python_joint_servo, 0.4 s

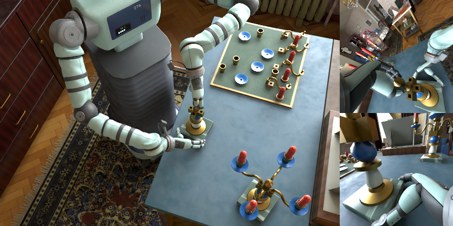R joints 39 26 -40 71 104 -50 13, 504 -14 14, -35 68 -64, 89 45 -1, 81, tips 21 -24 96, 19 97 99, 7 97 102. L joints 86 46 -73 114 80 -89 97, 481 25 218, -1 1 -100, -94 34 1, 21, tips 13 -22 105, 20 -56 106, 5 -56 106. Torso joints 256. Base. Camera 986 -366 1258, -44 24 -87, 57 82 -6
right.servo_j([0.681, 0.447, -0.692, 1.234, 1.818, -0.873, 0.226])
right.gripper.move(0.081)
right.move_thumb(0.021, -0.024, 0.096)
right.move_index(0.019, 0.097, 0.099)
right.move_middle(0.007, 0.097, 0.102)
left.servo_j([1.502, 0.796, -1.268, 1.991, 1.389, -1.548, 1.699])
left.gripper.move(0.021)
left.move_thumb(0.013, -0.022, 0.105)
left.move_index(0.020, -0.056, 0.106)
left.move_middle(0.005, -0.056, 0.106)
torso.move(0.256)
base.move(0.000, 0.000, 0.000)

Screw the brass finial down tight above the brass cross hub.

right.servo_j([0.673, 0.440, -0.685, 1.228, 1.822, -0.868, 0.200])
right.move_thumb(0.010, -0.015, 0.100)
right.move_index(0.018, 0.073, 0.105)
right.move_middle(0.007, 0.080, 0.105)
left.servo_j([1.366, 0.854, -1.112, 1.809, 1.779, -1.155, 0.341])
left.gripper.move(0.006)
left.move_thumb(0.014, -0.029, 0.103)
left.move_index(0.020, -0.052, 0.105)
left.move_middle(0.005, -0.054, 0.105)
base.move(0.000, 0.000, 0.001)
